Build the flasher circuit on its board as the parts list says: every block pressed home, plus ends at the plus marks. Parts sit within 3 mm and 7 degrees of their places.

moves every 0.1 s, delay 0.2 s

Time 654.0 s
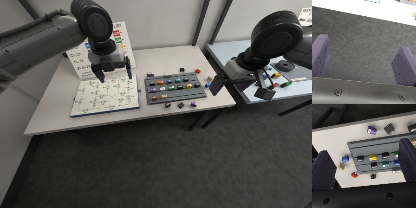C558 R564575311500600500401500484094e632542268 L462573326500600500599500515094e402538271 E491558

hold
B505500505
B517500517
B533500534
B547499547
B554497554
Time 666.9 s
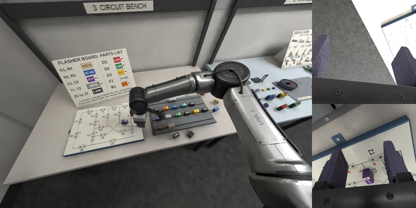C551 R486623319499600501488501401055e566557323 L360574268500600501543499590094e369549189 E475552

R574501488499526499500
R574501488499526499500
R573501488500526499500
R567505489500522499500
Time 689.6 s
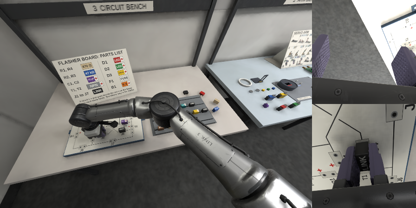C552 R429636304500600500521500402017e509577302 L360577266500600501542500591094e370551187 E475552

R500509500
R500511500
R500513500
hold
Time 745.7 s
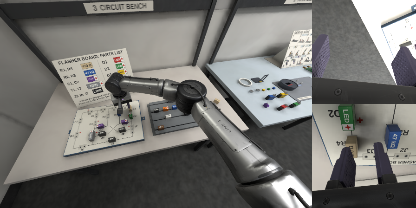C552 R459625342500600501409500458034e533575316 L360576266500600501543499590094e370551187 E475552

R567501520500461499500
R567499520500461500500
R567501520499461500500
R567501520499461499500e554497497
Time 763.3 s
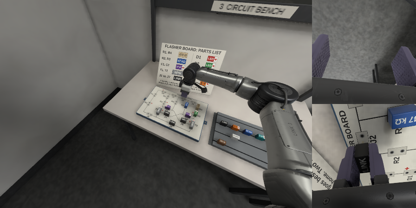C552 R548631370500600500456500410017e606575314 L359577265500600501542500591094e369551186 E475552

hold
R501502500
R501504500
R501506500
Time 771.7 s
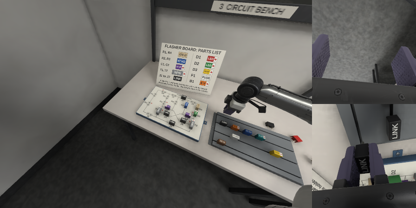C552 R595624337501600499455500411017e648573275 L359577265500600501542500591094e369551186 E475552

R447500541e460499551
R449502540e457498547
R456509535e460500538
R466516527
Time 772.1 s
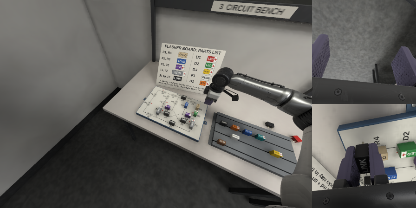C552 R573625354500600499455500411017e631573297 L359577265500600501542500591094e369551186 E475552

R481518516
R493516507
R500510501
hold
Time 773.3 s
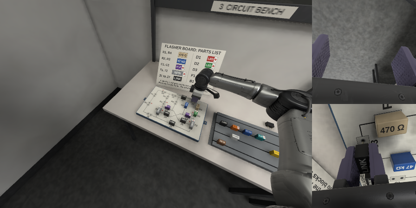C552 R563634362500600500455500411017e621576305 L359577265500600501542500591094e369551186 E475552

R500506500
R500506500
R500506500
R500506500
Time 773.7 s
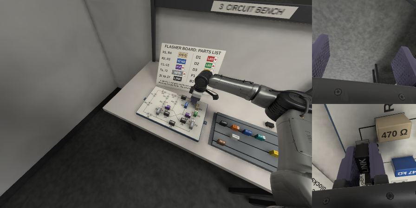C552 R563636362500600500455500411017e620577305 L359577265500600501542500591094e369551186 E475552

R500506500
R500507500
R500509500
R500512500
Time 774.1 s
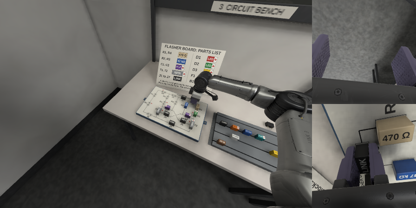C552 R564640364500600500454500411017e620580307 L359580270500600501543499590094e368554191 E475552

R500513500
R500513500
R500500500
hold
hold
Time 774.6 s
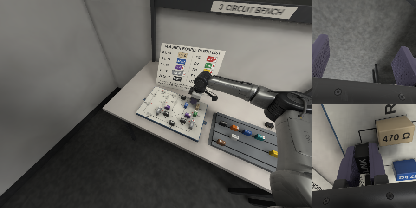C552 R564640364500600500454500411017e620580307 L359580270500600501543499590094e368554191 E475552

hold
hold
hold
R500500500500500500510
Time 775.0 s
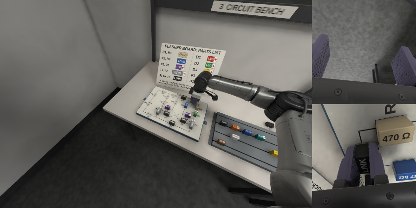C552 R563638362500600500455500411017e620578305 L359577265500600501542500591094e369551186 E475552

hold
hold
hold
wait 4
R500497500
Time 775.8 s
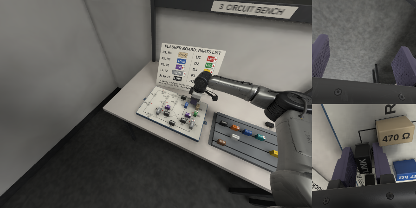C552 R563638362500600500455500411027e620578305 L359577265500600501542500591094e369551186 E475552

R500490500
R505480496
R515471487
R529472475500500500507
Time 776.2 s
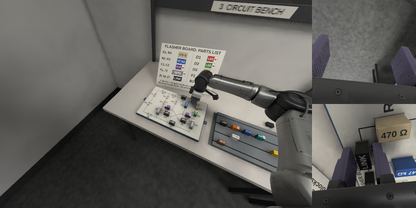C552 R564634361500600500455500411027e622577305 L359577265500600501542500591094e369551186 E475552

R543483462
R552494453
R554500450
R554501450
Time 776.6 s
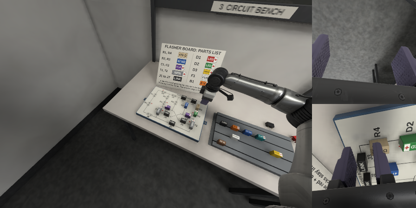C552 R580628350500600501454501411034e637576291 L359579270500600501543499590094e368554191 E475552

R554501450
R555500450e532496432 Le500500499
R555500450e527498429
R552501452e520498431
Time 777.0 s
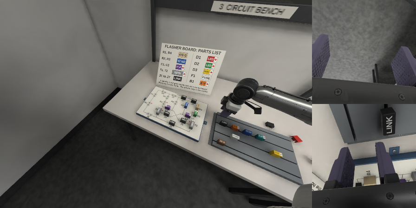C552 R603628329500600500455501411034e653575265 L359579270500600501543499590094e368554191 E475552

R546503457e513497438
R537504466e507498451
R524507478
R512507489
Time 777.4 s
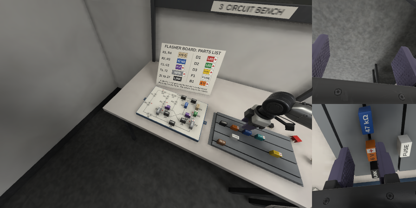C552 R622629312500600500454500411034e659574240 L359580270500600501543499590094e368554191 E475552

R504504497
R501501500
hold
hold
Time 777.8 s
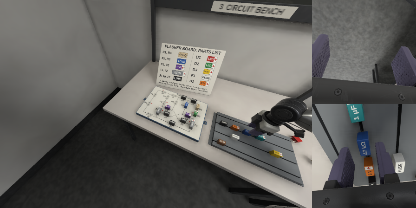C552 R625631309500600500454500411034e659573235 L359580270500600501543499590094e368554191 E475552

R499507501
R498514501500500500494
R498520501
R499520500
R499516500
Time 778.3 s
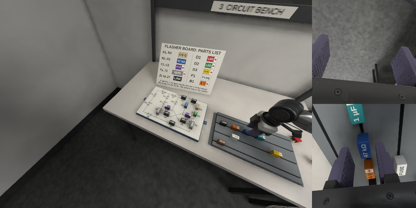C552 R624635309500600500455500411034e659573237 L359580270500600501543500590094e368554191 E475552

R500511500
hold
R500501500500501500472
R500500500
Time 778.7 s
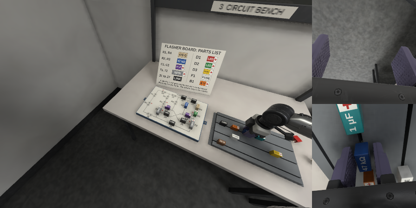C552 R624641309500600500454500411028e659573238 L359580270500600501543500590094e368554191 E475552

R500500500500500500500
hold
R500499500
R500493500
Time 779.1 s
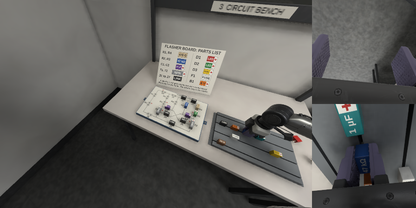C552 R624641309500600500454500411017e659573238 L359580270500600501543500590094e368554191 E475552

R498485501e501503496
R490473506500501500500
R479466513500503500500
R462473524500513500500
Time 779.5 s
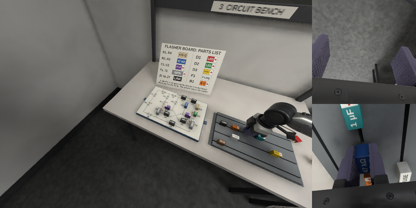C552 R623635310500600500453500412017e659574238 L359580270500600501543500590094e368554191 E475552

R448486532500525500500
R439496537500532500500
R437499538500535500500
R437500537500536501500
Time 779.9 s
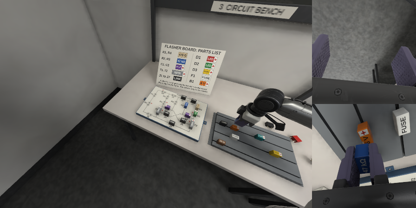C552 R607627320501600500434500425017e657574252 L359580270500600501543500590094e368554191 E475552

R438500536501536501500
R438501537501536500500
R439500537500536500500e456502559
R438500537500536500500e452499554
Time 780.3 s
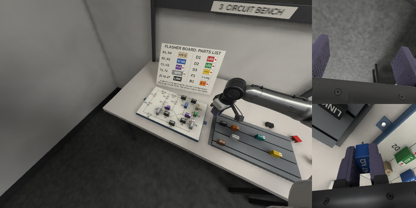C552 R581627335500600500406500467017e646576280 L359580270500600501543500590094e368554191 E475552

R439499537501536500500e448500549
R439501536501535500500e447501543
R441502535501533500500e443502539
R449508531501523500500e449505530
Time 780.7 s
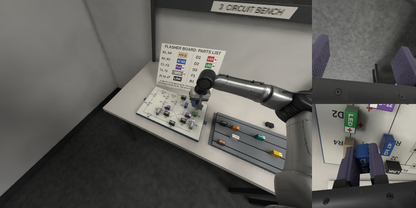C552 R555627351501600499402501518017e626576303 L359580270500600501543500590094e368554191 E475552

R459515525501513500500e457506522
R476519516
R490517507
R500511502
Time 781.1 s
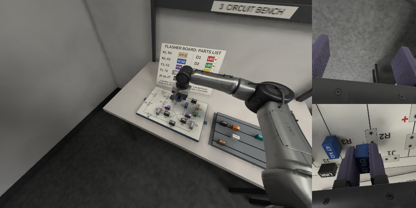C552 R534630360501600500410501544017e602576316 L359577265500600501542500591094e369552186 E475552

R501504500500500501500
hold
hold
R501501500
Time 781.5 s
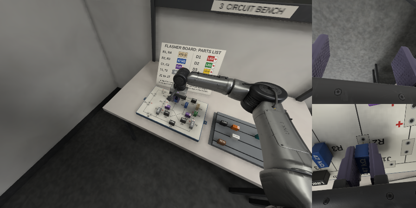C552 R533632361500600500410500545017e601577316 L359577265500600501542499591094e369551187 E475552

R500503500
R500505500
R500506500
R500506500
R500506500
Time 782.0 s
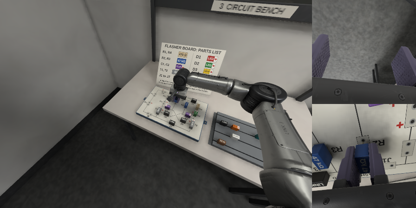C552 R533633361500600500410500545017e601578316 L359577265500600501542500591094e369551187 E475552

R500507500
R501506500
R501506500
R501506500
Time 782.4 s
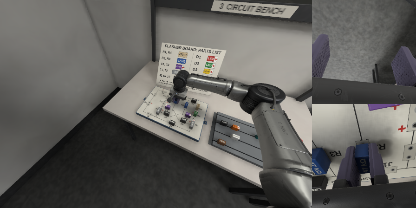C552 R533636361500600500410500544017e601578316 L359577265500600501542500591094e369551187 E475552

R500507501
R501509500
R501511500
R501513500
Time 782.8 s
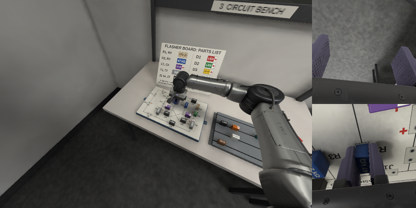C552 R533637361500600500410500544017e601579316 L359577265500600501542499591094e369551186 E475552

R501513500
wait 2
R501507500500500499510
R501502500
R501501501
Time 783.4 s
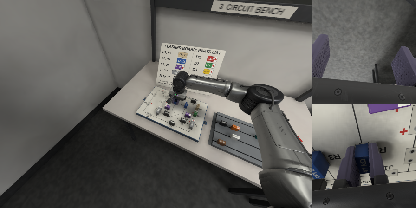C552 R533637360500600500410500544017e601579316 L359577265500600501542499591094e369551186 E475552

R501500501
hold
R499498500
R499493500
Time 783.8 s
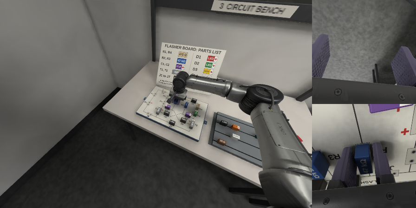C552 R534637361501600500410501544027e600579316 L359576265500600501542500591094e369551187 E475552

R501485498
R510475493500502500500
R522470485500504500507
R538478473500511500500e544487478
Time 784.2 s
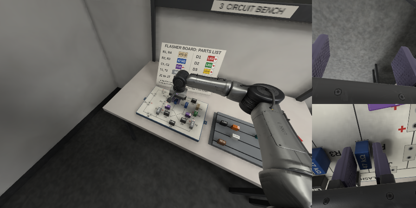C552 R534633360500600500410500545027e603577315 L359576265500600501542500591094e369551187 E475552

R551490463500519500500e554491469
R557498458500524500500
R557501457499525500500
R557500457499525500500
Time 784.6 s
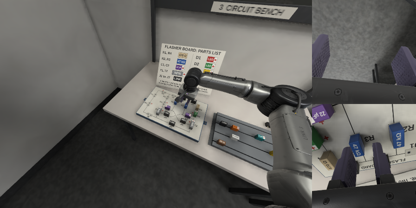C552 R548629353500600501419500558027e617577309 L359580270500600501543499590094e368554191 E475552

R557500457500526500500
R558501457500526500500
R558501457499526500500
R558500458499526500500
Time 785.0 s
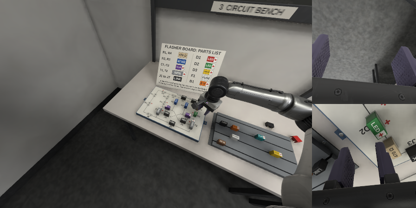C552 R572628335500600501445499583034e639576289 L359580270500600501543499590094e368554191 E475552

R557500458499526500500e531497429
R558500458500526500500e525500426
R557501457500526500500e517499424
R557500458500525500500e511495423
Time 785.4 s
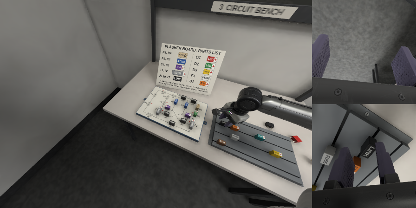C552 R595628318500600500479500598034e654574262 L359580270500600501543499590094e368554191 E475552

R557501458499525500500e504496425
R557500458499525500500e498496428
R556500459499525499500e493495434
R550501463500520499500e490496444
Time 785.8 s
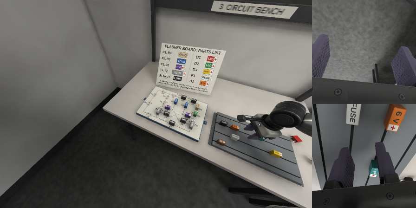C552 R622628298500600500520500598034e659573222 L359580270500600501543499590094e368554191 E475552

R541503470500514500500e490499455
R528506480500507500500e493499471
R516508489e496500485
R507506496e499501494
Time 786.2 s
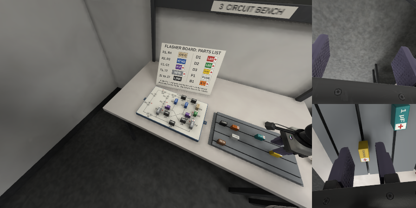C552 R641629284500600500545500589034e655572203 L359579270500600501543499590094e368553191 E475552

Le500503502
R500499500500501500500e500498499
Re500498501
hold
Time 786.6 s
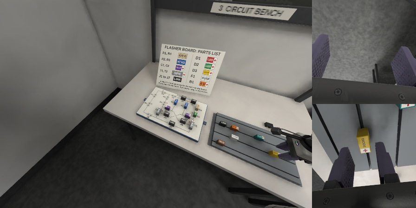C552 R644633282500600500545500589034e655575201 L359581270500600501543500590094e368556191 E475552

R500502501
R499507501
R499513501500500500494
R500518501
